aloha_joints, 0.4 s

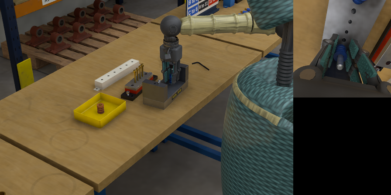R joints 93 49 91 107 93 93 -52, 722 -207 65, 0 0 -100, 94 33 0, 27. Torso joints 556. Base. Camera -605 1041 1051, 66 -55 -51, -65 -76 -3
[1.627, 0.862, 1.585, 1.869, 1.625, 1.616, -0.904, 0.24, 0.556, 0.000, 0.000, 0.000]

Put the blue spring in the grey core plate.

[1.623, 0.863, 1.578, 1.868, 1.620, 1.606, -0.906, 0.19, 0.556, 0.000, 0.000, 0.000]
